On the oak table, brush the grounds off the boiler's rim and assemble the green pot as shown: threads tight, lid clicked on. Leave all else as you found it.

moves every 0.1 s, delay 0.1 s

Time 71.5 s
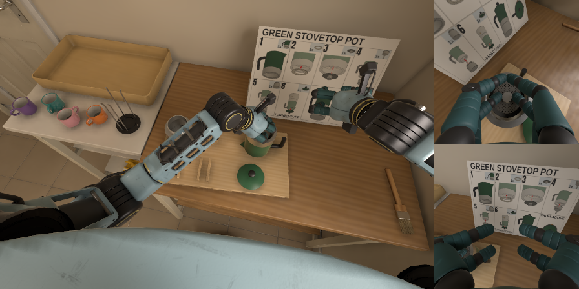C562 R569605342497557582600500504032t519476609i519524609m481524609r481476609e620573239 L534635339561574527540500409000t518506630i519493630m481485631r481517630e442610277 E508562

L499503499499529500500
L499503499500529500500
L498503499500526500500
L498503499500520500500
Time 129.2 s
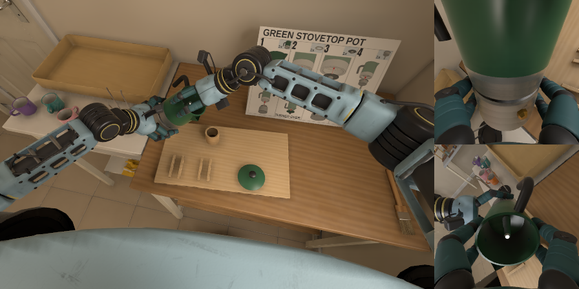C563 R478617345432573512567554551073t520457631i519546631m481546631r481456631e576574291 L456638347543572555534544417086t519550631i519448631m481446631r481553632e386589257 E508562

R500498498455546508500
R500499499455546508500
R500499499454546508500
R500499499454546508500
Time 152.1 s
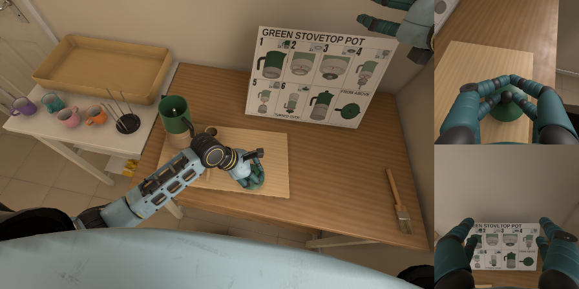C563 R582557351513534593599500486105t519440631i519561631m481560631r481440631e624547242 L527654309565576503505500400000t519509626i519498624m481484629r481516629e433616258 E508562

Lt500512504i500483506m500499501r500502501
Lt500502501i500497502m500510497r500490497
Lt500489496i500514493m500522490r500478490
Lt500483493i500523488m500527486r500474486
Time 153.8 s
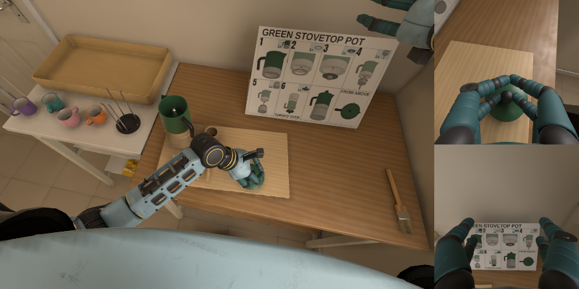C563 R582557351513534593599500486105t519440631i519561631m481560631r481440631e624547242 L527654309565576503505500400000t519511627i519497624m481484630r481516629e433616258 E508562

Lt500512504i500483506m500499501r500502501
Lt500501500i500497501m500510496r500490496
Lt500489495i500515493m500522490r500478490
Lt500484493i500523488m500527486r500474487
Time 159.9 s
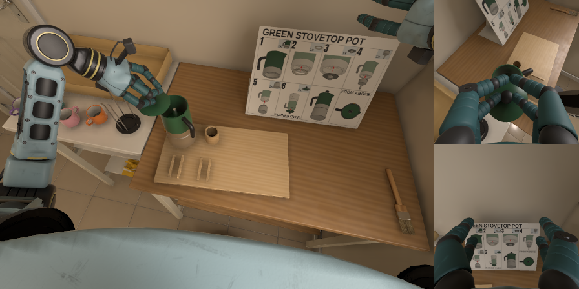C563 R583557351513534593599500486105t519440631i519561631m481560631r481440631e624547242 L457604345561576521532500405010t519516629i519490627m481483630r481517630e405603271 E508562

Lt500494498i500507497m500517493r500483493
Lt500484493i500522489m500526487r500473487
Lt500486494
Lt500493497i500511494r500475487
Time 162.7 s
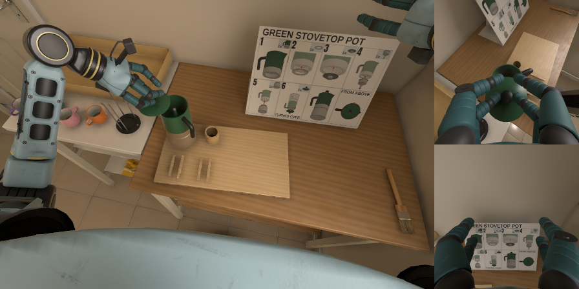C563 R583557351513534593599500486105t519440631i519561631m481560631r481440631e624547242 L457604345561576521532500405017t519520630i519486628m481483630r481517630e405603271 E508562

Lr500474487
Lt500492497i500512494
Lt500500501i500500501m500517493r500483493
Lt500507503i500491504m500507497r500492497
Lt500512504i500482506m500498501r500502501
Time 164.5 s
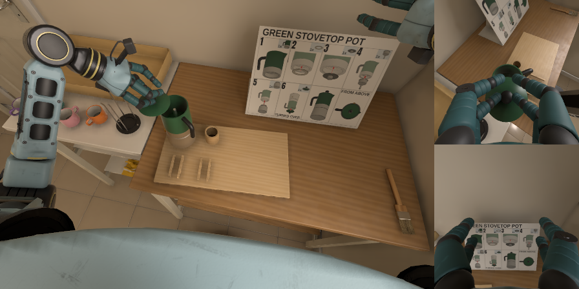C563 R583557351513534593599500486105t519440631i519561631m481560631r481440631e624547242 L457604345561576521532500405000t519510626i519497624m481484629r481516629e405603271 E508562

L507501501t500499500i500502499m500520491r500480491
L513503502t500505502i500494503m500510496r500490496
L519505504500499500500t500511504i500485506m500501500r500499500
L522507504t500511504i500485506m500499500r500501500
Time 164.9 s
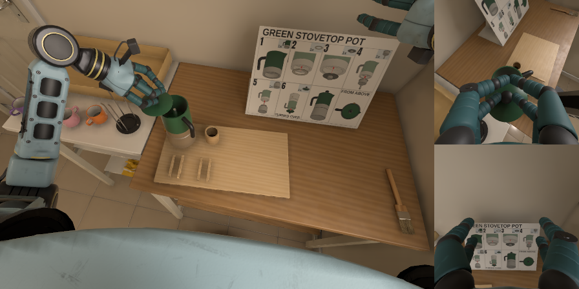C563 R583557351514534593599500486105t519440631i519561631m481560631r481440631e625547242 L459605345561576521532500405000t519511626i519497624m481484629r481516629e406603272 E508562

L521508504t500499500i500501500m500512496r500488496
L517510503t500487495i500518491m500524489r500476489
L511511502t500484493i500522488m500526487r500474487
L505511500t500489495i500515491
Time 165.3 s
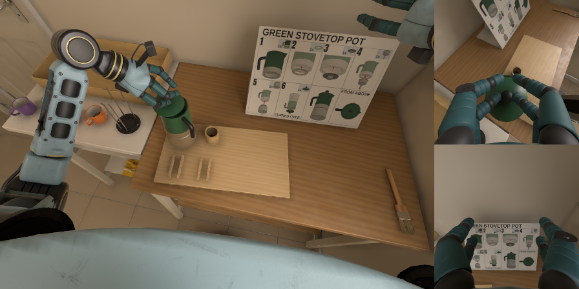C563 R583557351514534593599500486105t519440631i519561631m481560631r481440631e624547242 L467608347561577521533500405005t519514628i519492626m481484630r481516629e409604274 E508562

L502510499t500498500i500503499m500520491r500480491
L500510499t500505502i500493503m500511496r500490496
L499509499t500511504i500484506m500501500r500499500
L499511499500500501500t500511503m500499500r500501500
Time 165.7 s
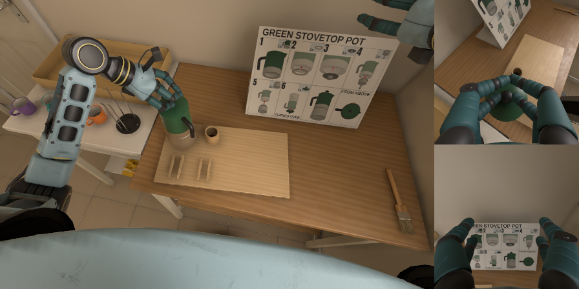C563 R583557351513534593599500486105t519440631i519561631m481560631r481440631e624547242 L468611348561576521533500406000t519511627i519497624m481484630r481516629e410605273 E508562

L500511499t500499500i500501500m500513495r500488496
L500509499t500487494i500518491m500524488r500477489
Lt500484493i500522489m500527487r500474487
L499508499t500486495i500518491m500529486r500472487
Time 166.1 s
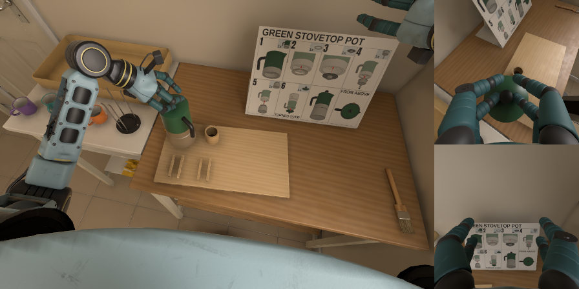C562 R583557351513534593599500486105t519440631i519561631m481560631r481440631e624547242 L468613348560577522533501406005t519514628i519492626m481483629r481516629e410605273 E508562

Lt500495499i500506498m500524490r500478491
Lt500501502i500497502m500515495r500487496
Lt500508503i500488505m500506499r500497500
Lt500509503i500487505m500503500r500499501
Lt500505502i500492503m500506499r500497500
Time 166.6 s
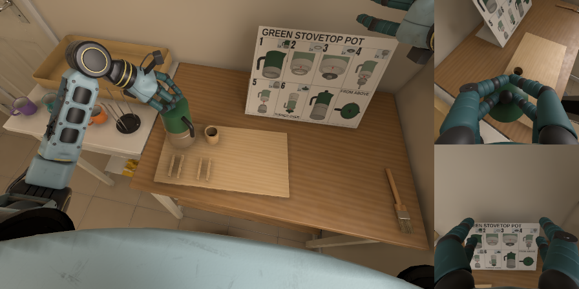C562 R583557351513534593599500486105t519440631i519561631m481560631r481440631e624547243 L468613348560577522533501406000t519511628i519495626m481483629r481515629e410605273 E508562

Lt500494498i500509496m500518494r500485495
Lt500484493i500522488m500528487r500475488
Lt500485493i500522488m500530486r500473487
Lt500491496i500513493m500529486r500474487
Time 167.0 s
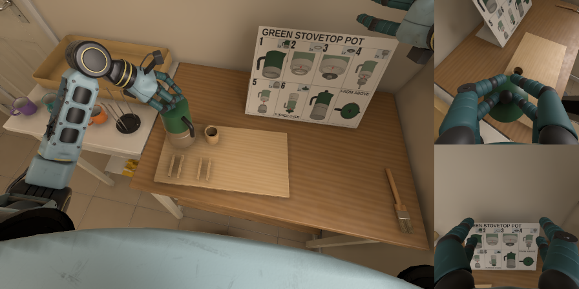C562 R583557351513534593599500486105t519440631i519561631m481560631r481440631e624547243 L468613348560577522533501406000t519509627i519497624m481483629r481515629e410605273 E508562

Lt500499499i500502499m500520492r500482493
Lt500505502i500493503m500511497r500492498
Lt500510504i500486505m500503500r500499501
Li500488505
Lt500498499i500502499m500514495r500488496
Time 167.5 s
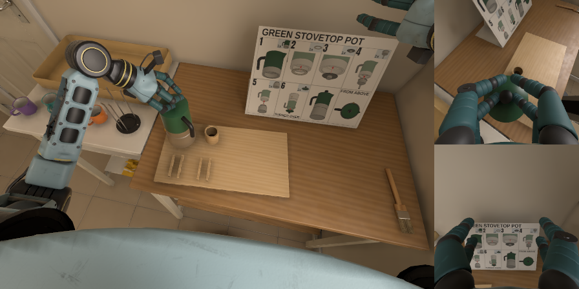C562 R583557351513534593599500486105t519440631i519561631m481560631r481440631e624547243 L468613348560577522533501406013t519517630i519488628m481483630r481515629e410605273 E508562

Lt500486494i500519491m500525489r500477490
Lt500483492i500524487m500530485r500473486
Lt500489495i500517491
Lt500494498i500509495m500527488r500475489
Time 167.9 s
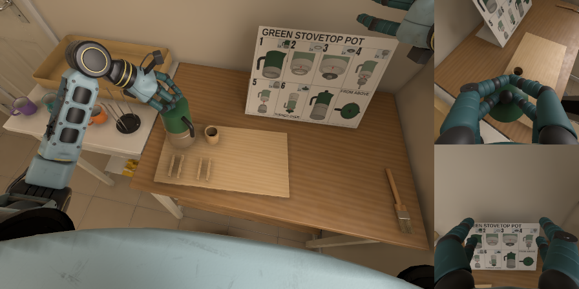C562 R583557351513534593599500486105t519440631i519561631m481560631r481440631e624547243 L468613348560577522533501406000t519509627i519497625m481483630r481515629e410605273 E508562

Lt500501500i500501500m500518493r500484494
Lt500507503i500491504m500509498r500494499
Lt500510503i500486505m500503500r500499501
Lt500506502i500491503m500507498r500495499
Lt500494497i500508496m500519493r500484494
Lt500484493i500522488m500529486r500474487
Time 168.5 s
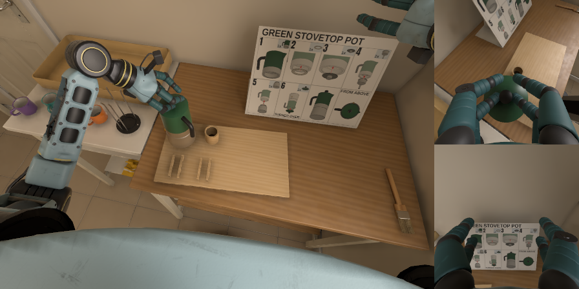C562 R583557351513534593599500486105t519440631i519561631m481560631r481440631e624547243 L468613348560577522533501406010t519515629i519489628m481483630r481515629e410605273 E508562

Lt500485493i500522488m500530485r500473486
Lt500491496i500513492
Lt500497499i500504498m500523490r500480491
Lt500504502i500495503m500514496r500489497
Lt500510504i500486506m500504500r500499501
Li500487505m500503500
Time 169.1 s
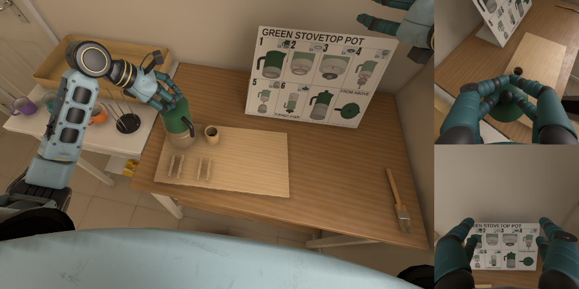C562 R583557351513534593599500486105t519440631i519561631m481560631r481440631e624547243 L468613348560577522533501406000t519510627i519497625m481483630r481515629e410605273 E508562

Lt500499500i500500499m500513496r500489497
Lt500488495i500517492m500524490r500479491
Lt500483492i500524487m500530485r500473486
Lt500488494i500518490
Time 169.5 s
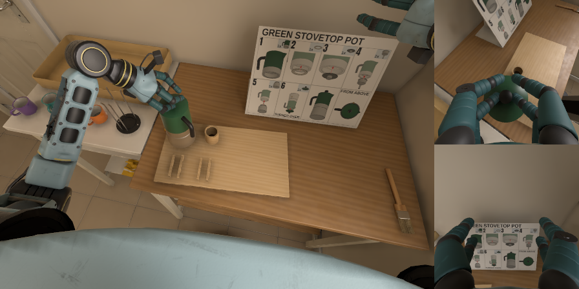C562 R583557351513534593599500486105t519440631i519561631m481560631r481440631e624547243 L468613348560577522533501406004t519512628i519493626m481483630r481515629e410605273 E508562

Lt500494497i500509495m500527487r500476488
Lt500501500i500499500m500518493r500484494
Lt500507503i500491504m500509498r500494499
Lt500510504i500486505m500503500r500499501
Lt500506502i500492503m500507498r500495499
Lt500494497i500508496m500519493r500484494
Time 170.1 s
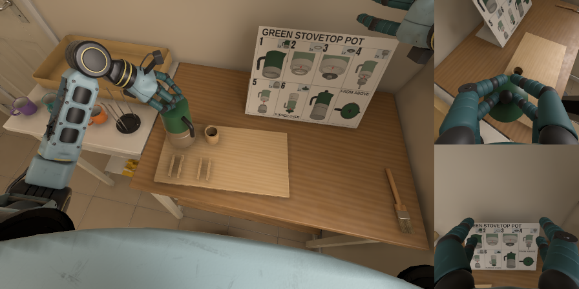C562 R583557351513534593599500486105t519440631i519561631m481560631r481440631e624547243 L468613348560577522533501406011t519516630i519489628m481483630r481515629e410605273 E508562

Lt500483493i500522488m500529486r500474487
Lt500485493i500521488m500530485r500473486
Lt500492496i500512493m500529486r500474487
Lt500499500i500502499m500520492r500482493
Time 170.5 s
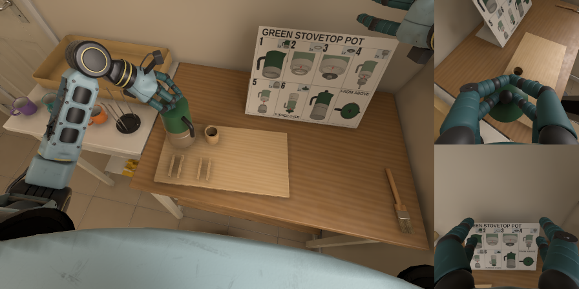C562 R583557351513534593599500486105t519440631i519561631m481560631r481440631e624547243 L468613348560577522533501406000t519509626i519498624m481483630r481515629e410605273 E508562

L499506500t500506503i500493504m500511497r500492498
L499503500t500510504i500486506m500503500r500499501
L499500500
L499496499t500498499i500502499m500514495r500488496
L500492499t500486494i500519490m500525488r500476489
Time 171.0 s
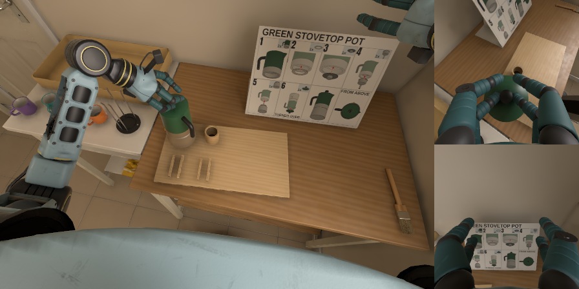C562 R583557351513534593599500486105t519440631i519561631m481560631r481440631e624547242 L468613348560577521533500406014t519517630i519487629m481483630r481516630e410605273 E508562

R499499498 L500490499t500483492i500524486m500530484r500471484
L500490498t500489495i500517490m500529485r500472485
L499492497t500495498i500508496m500526488r500475488
Lt500501501i500499501m500517493r500484493
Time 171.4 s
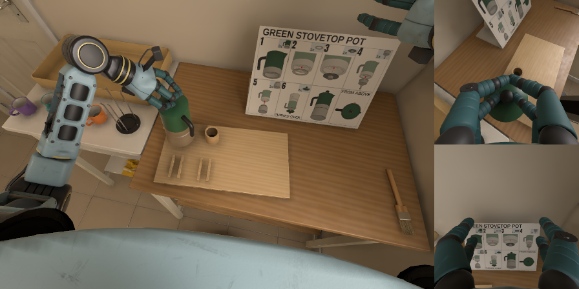C563 R583556351514534593599500486105t519440631i519561631m481560631r481440631e624546241 L468610347560577521533500406000t519508626i519498624m481484630r481515630e410604273 E508562

Lt500508503i500490504m500507498r500494498
Lt500510503i500486505m500502499r500498499
Lt500505501i500493502m500508497r500493497
Lt500493497i500510495m500520491r500480491
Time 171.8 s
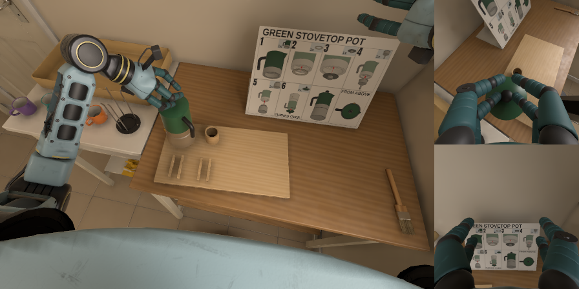C563 R582556351514534593599500486105t519440631i519561631m481560631r481440631e624547241 L468610348561577521533501406012t519516629i519488628m481483631r481516630e410604273 E508562

Lt500483492i500523487m500530484r500472485
Lt500489496i500516493m500522490r500480491
Lt500498500i500504499m500515493r500488494
Lt500504503i500494504m500506498r500496499
Lt500509504i500487506m500498501r500505502
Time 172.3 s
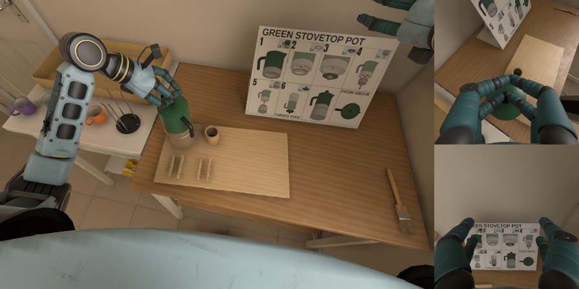C563 R582557351513534593599500486105t519440631i519561631m481560631r481440631e624547242 L468609348560577522533501405000t519510627i519497625m481488629r481509628e410604274 E508562

Li500488505r500504502
Li500491503m500498501r500504502
Lt500505500i500492501m500495501r500507501
L500502499t500508501i500489502m500489502r500512502
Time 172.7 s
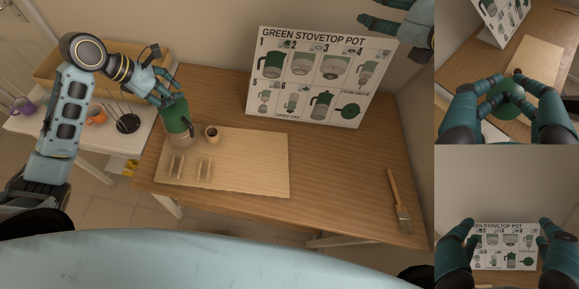C563 R582557351513534593599500486105t519440631i519561631m481560631r481440631e624547242 L468609348560577522533501406016t519518631i519485630m481486629r481513630e410604274 E508562

Lt500510500i500487501m500486501r500514501
Lm500488501
Lt500503500
Li500498500m500497500
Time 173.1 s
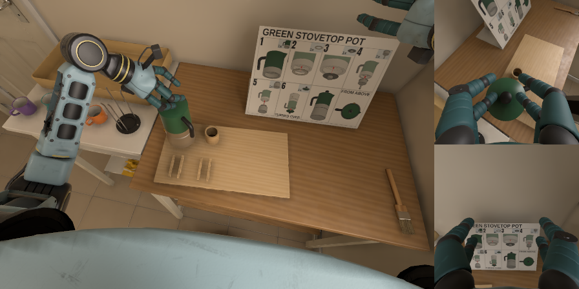C563 R582557351513534593599500486105t519440631i519561631m481560631r481440631e624547242 L468610348560577521533500406037t519527631i519474631m481474631r481525631e410604274 E508562

hold
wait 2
L499497499
L499493499
L499485498500500499500
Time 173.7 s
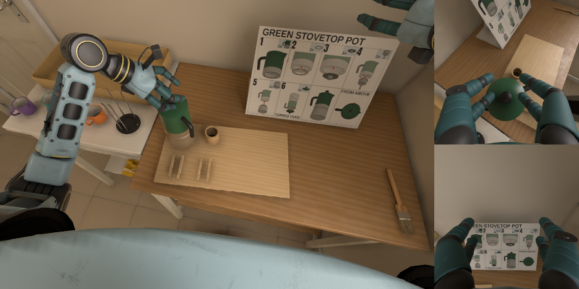C563 R582557351513534593599500486105t519440631i519561631m481560631r481440631e624547242 L468609348560577521533500406040t519528631i519472631m481471631r481528631e410604274 E508562

L499477497501500498500t500507500i500494500m500494500r500506500
L498468494502500496500t500518500i500482500m500482500r500518500
L497461491502500494500t500522500i500478500m500479500r500522500
L495457486502500491500
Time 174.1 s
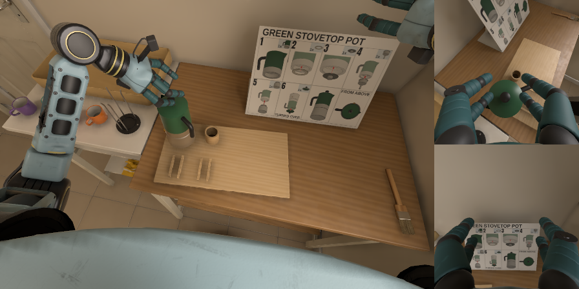C563 R582557351513534593599500486105t519440631i519561631m481560631r481440631e624547242 L468602347562575522533501406052t519535631i519466631m481466631r481533631e410603276 E508562

L494456483503500490500e494496501
L494458482503500490500t500502500e488494498
L495463482503501491500e489494498
L496472486502501493500
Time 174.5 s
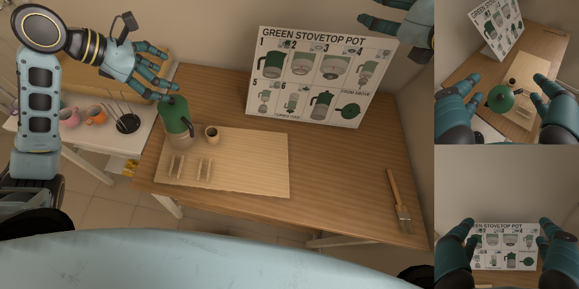C563 R582557351513534593599500486105t519440631i519561631m481560631r481440631e624547242 L466585341570567525533500406085t519551631i519450631m481450631r481550631e406601276 E508562

L497481489502501495500
L498490494501500497500
hold
hold
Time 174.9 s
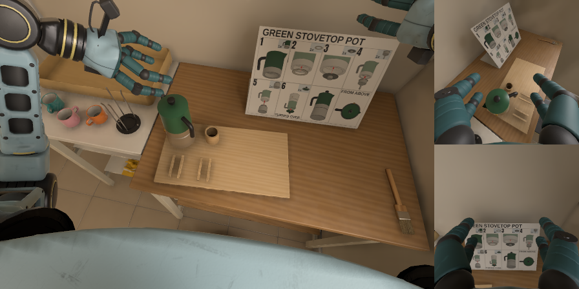C563 R582557351513534593599500486105t519440631i519561631m481560631r481440631e624547242 L465579338574562526533501406085t519551631i519450631m481450631r481550631e406601275 E508562

hold
L499499499
hold
hold
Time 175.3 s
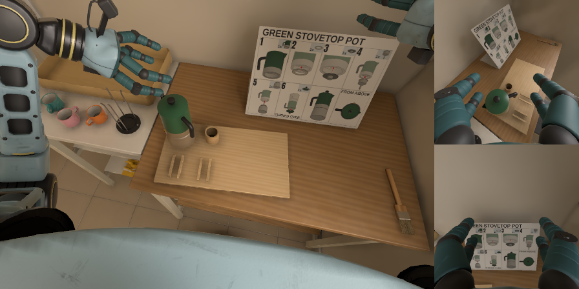C563 R582557351513534593599500486105t519440631i519561631m481560631r481440631e624547242 L465579338574562526533500406085t519551631i519450631m481450631r481550631e406601275 E508562

hold
hold
hold
hold
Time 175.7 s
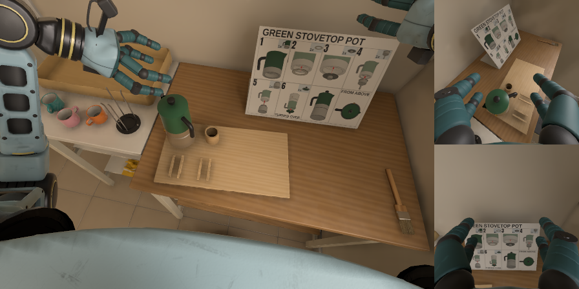C563 R582557351513534593599500486105t519440631i519561631m481560631r481440631e624547242 L465579338574562526533500406085t519551631i519450631m481450631r481550631e406601275 E508562

done
